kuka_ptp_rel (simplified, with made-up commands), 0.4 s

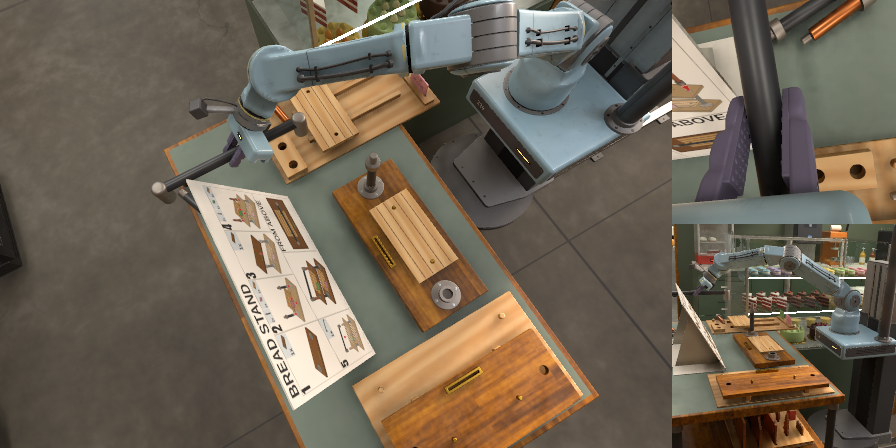R joints -10 55 -47 62 -99 -49 -34, 828 -113 208, 68 -1 -73, 0 -100 2, 20. Torso joints 522. Base. Camera 799 329 853, -11 -30 -95, -87 49 -5

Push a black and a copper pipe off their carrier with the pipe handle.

PTP_REL {A1 5.73, A2 8.57, A3 4.08, A4 -5.01, A5 4.57, A6 4.26, A7 -6.75}
GRIP(0.0)
